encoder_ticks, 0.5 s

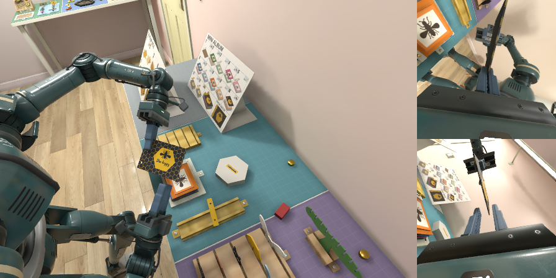R joints 12 49 -53 119 54 38 71, 411 -88 161, 62 60 51, -37 -35 86, 26. L joints 90 38 -89 88 -31 77 3, 410 37 212, -50 -71 -50, -37 -35 86, 2. Torso joints 357. Base. Camera 434 -433 711, 22 62 -75, 91 -40 -7
2181,2603,1442,3397,2659,2482,2851,26,3067,2479,1041,3054,1690,2925,2080,2,357,0,0,2048

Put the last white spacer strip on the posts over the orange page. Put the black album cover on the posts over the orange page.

2215,2550,1465,3395,2697,2404,2816,26,3067,2479,1041,3054,1690,2925,2080,0,357,0,0,2048
